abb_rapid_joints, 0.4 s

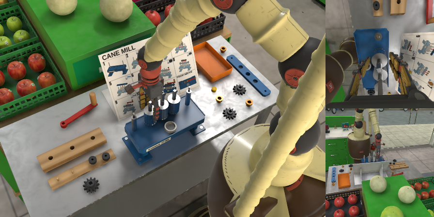R joints -20 13 38 101 0 28 112, 487 166 179, -1 0 -100, 100 -4 -1, 64. Torso joints 312. Base. Camera -171 591 1233, 48 -36 -80, -56 -83 3
MoveAbsJ [-19.9,13.3,38.5,100.6,0.1,27.7,111.8], vmax, fine, tool0;
g_MoveTo 63.8;
Set_torso [311.6];
Set_base [0.0,0.0,0.0];

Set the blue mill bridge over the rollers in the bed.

MoveAbsJ [-18.3,5.2,33.6,103.5,0.0,37.7,108.8], vmax, fine, tool0;
Set_base [0.0,0.1,0.0];
